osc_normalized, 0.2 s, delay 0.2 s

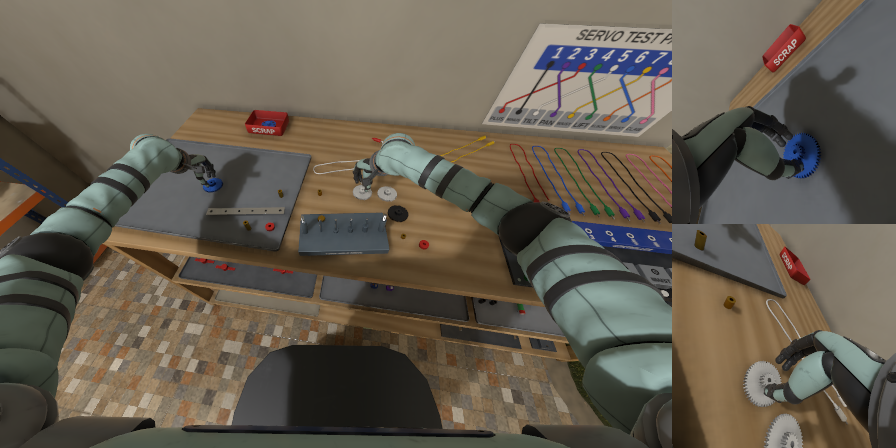R 638 -74 40, 0 0 -100, 88 47 0, 30, tips 12 18 105, 20 61 105, 5 60 105. L 657 416 37, 0 0 -100, -100 -5 0, 30, tips 12 -18 105, 20 -61 106, 5 -60 105. Base. Head 1 48. Camera 141 2 549, 56 1 -83, 1 -100 0

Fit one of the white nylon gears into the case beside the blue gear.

[0.000, 0.000, 0.000, 0.000, 0.000, 0.000, 0.25, 0.000, 0.000, 0.000, 0.000, 0.000, 0.000, 0.000, 0.000, 0.000, 0.002, 0.001, -0.024, 0.000, 0.000, 0.000, 0.57, 0.000, -0.006, 0.000, 0.000, 0.017, 0.000, 0.000, 0.013, 0.000, 0.000, 0.000, 0.000, 0.000, 0.000]
